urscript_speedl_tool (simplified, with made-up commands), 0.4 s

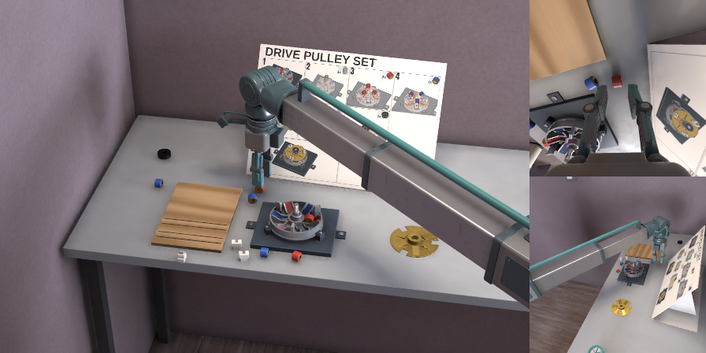R -11 1137 1606, 0 100 0, 40 0 91, 30. Base. Camera 1185, 0 58 82, 100 0 0

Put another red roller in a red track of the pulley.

speedl(in_tool([-0.003, 0.000, 0.042, 0.00, 0.00, -0.28]), a=5)
rq_move(175)
set_base([0.000, 0.000, 0.000])
